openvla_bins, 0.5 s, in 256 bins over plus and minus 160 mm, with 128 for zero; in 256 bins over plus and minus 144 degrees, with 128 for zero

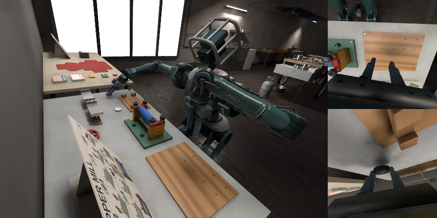R -415 -123 1170, -73 68 10, 32 47 -83, 40. L 112 80 609, -10 87 48, 38 48 -79, 38. Base. Camera 522, 11 -87 -48

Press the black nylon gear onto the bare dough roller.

185 148 73 110 147 112 69 128 128 128 128 128 128 88 128 128 128
